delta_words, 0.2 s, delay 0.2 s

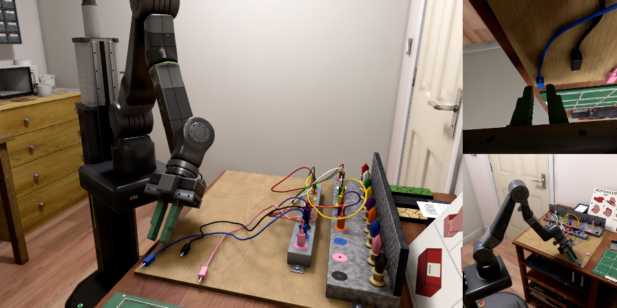R -141 360 613, -26 72 -64, 93 1 -38, 17. Camera 407, 0 30 95, 100 0 0

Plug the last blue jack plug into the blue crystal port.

R left 10 down 19 near 24
